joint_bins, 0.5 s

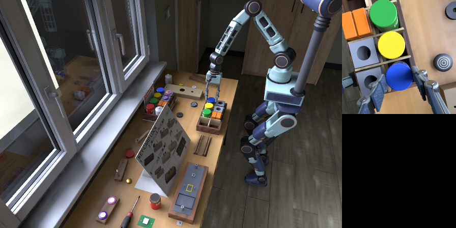R joints 19 40 42 119 -33 30 -47, 433 159 102, 1 17 -98, 100 0 1, 54. Torso joints 355. Base. Camera 214 1586 1214, 26 -71 -66, -95 -31 -3

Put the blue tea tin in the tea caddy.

128 128 128 128 128 128 128 127 128 128 128 128
